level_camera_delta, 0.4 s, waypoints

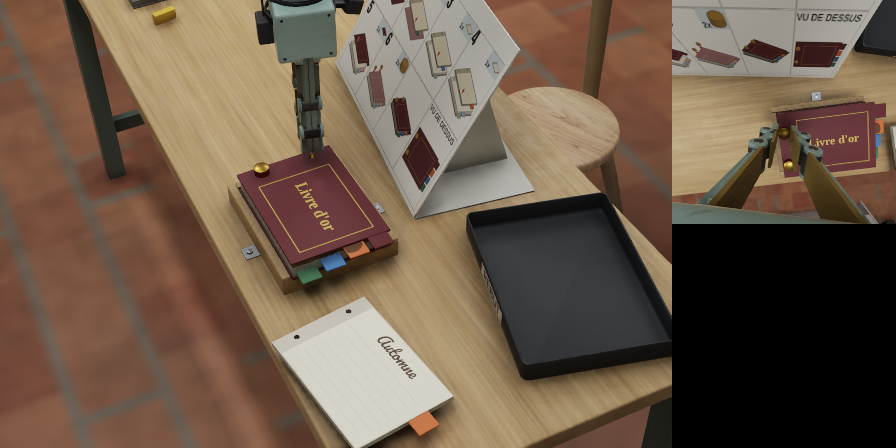R -91 1022 1296, 0 100 0, 16 0 -99, 21. Camera 1130, -3 68 73, 100 5 0

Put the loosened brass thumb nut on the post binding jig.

R509487520500544499489
